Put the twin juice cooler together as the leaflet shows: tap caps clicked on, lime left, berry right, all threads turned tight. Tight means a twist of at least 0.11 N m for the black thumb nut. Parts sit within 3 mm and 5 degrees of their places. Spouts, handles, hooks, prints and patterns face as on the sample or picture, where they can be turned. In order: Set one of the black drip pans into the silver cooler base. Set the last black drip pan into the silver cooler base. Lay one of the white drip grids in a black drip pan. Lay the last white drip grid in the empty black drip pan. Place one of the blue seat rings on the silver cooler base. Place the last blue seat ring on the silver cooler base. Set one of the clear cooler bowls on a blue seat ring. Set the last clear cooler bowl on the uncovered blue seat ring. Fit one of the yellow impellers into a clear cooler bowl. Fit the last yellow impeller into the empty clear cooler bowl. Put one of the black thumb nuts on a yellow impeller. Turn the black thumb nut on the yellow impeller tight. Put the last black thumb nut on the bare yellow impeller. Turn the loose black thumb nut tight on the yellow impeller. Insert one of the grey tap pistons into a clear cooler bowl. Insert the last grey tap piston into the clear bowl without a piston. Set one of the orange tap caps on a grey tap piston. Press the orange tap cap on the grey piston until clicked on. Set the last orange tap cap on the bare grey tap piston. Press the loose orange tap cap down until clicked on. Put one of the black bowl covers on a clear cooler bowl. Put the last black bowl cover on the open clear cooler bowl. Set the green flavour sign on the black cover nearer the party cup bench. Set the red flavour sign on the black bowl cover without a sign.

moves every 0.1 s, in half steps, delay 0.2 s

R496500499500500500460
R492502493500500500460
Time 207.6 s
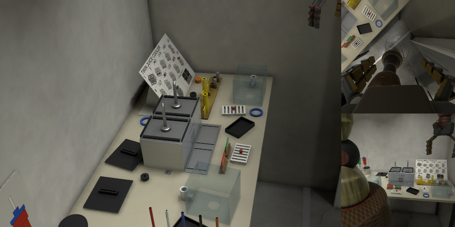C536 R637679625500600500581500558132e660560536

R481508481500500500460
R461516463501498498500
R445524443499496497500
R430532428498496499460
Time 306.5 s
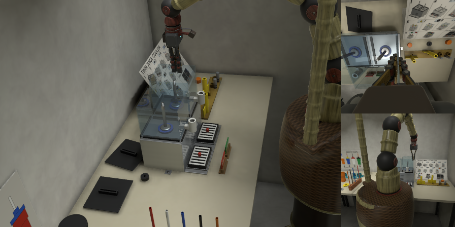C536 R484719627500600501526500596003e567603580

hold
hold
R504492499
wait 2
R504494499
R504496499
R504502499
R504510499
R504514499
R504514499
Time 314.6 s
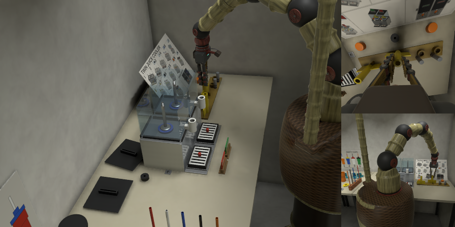C536 R514771682500600500542500591022e567635618

R500446494
R498438487500498500500
R489424474
R483416459500498500500
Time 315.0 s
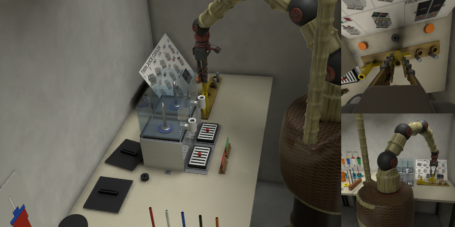C536 R514765681500600500542499591022e568631616

R478404449498496499500
R476394444498496499500
R476390442498496499500
R476390442498496499500
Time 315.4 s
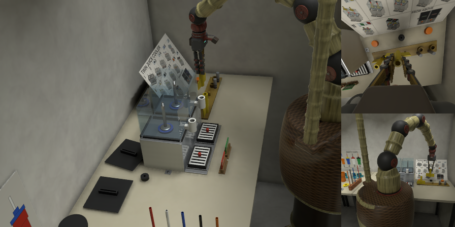C536 R510747673500600501540499592022e570619607

R474388442498496499500
R474390442498496499500
R474390444498496499500
R476392444498496499500
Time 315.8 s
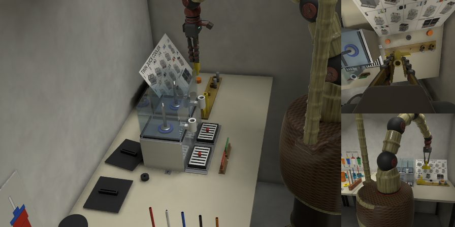C536 R504723661500600501538499593022e574607595

R477400445498496499500
R476410444497496501500
R472430437497496501500
R468450429500496500500
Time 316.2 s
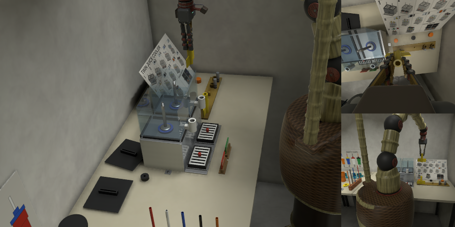C536 R498701648500600501535499594022e577598585

R462474415500494500500
R457492405498494499500
R458508405498494499500
R462518413499494502500
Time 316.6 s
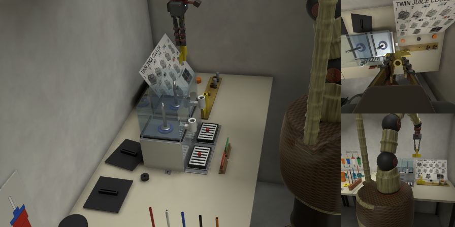C536 R490690633500600501531499595022e577594577

R474520435499496502500
R484516457497496501500
R493510477497498501500
R497504489
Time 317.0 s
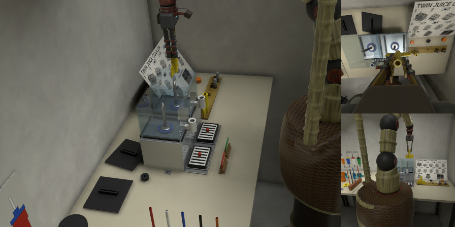C536 R481694614501600501527499596022e573594570

hold
R503496497
hold
hold
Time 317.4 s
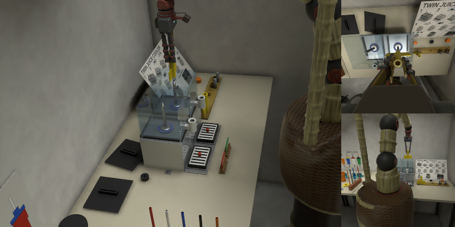C536 R480696611500600500527500596022e572595570

hold
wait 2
R504506499
R504518501
R504524501
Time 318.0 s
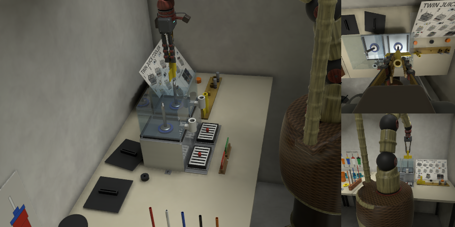C536 R480696611500600500527500596022e572595570

R504522499
R504520499
R504518499
R504514499
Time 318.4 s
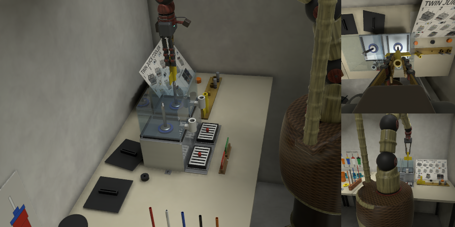C536 R480701611500600500527500596022e571596570

R503508499
R503502499
hold
hold
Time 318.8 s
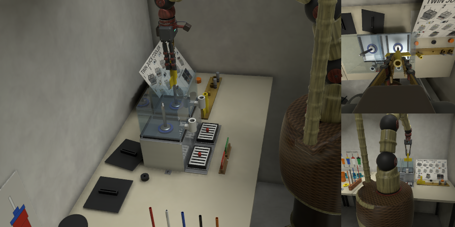C536 R480705611500600500527500596022e570597571

hold
R504510499
R504526499
R504544499
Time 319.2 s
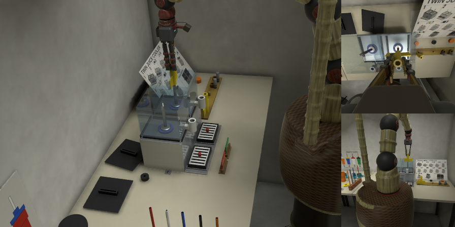C536 R480705611500600500527500596022e570597571

R502554501
R503558499
R504556499
R504556499
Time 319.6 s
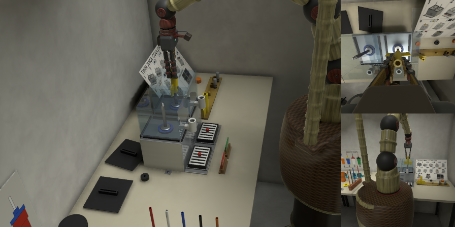C536 R479716611500600500527500596022e567600572

R504552499
R504536499
R504522499
R504508499
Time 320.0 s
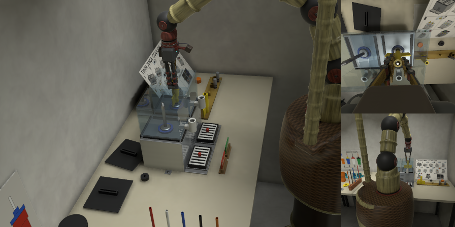C536 R480729611500600500527500596022e563605574

hold
hold
hold
hold
